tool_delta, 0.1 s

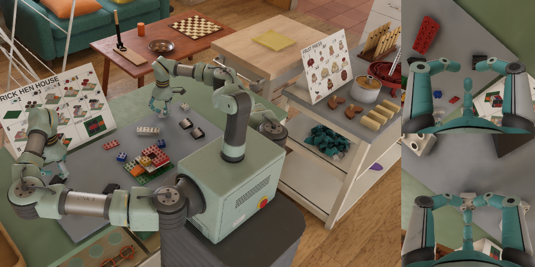R -112 1085 1402, 0 100 0, -47 0 -88, 22, tips 0 -19 132, 17 9 133, -17 9 133. L -446 1014 938, 0 100 0, -95 0 -31, 32, tips 0 24 132, 21 -12 132, -20 -12 132. Base. Camera 1965, 4 65 76, 100 -6 0

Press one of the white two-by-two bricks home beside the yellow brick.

R505516470500499494485t500507496i490494493m511494493 L500500500500500500501t500500500i499500500m500500500 B500500500
